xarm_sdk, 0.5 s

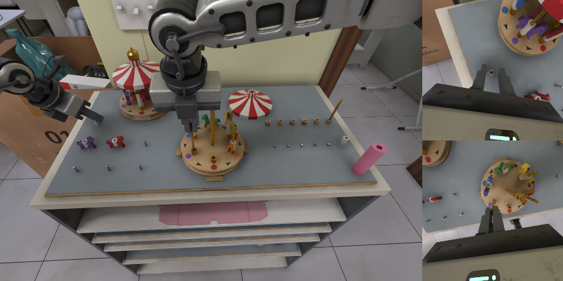R 429 31 133, 17 0 -99, 2 -100 0, 4. L 569 317 44, 44 -25 -87, -49 -87 0, 26. Base. Head -2 48. Camera 119 -2 431, 67 -2 -74, -3 -100 0
right.set_servo_cartesian([429.4, 30.9, 133.5, -179.9, -9.9, 1.0])
right.set_gripper_position(34)
left.set_servo_cartesian([569.4, 316.6, 43.6, 179.9, -30.0, -29.2])
left.set_gripper_position(203)
base.move(0.0, 0.0, 0.0)
head.move(-1.6, 48.0)

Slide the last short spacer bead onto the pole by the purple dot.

right.set_servo_cartesian([430.3, 28.8, 131.9, -180.0, -9.9, 1.0])
right.set_gripper_position(0)
left.set_servo_cartesian([568.7, 316.6, 31.6, 180.0, -29.9, -29.2])
head.move(-1.7, 48.0)
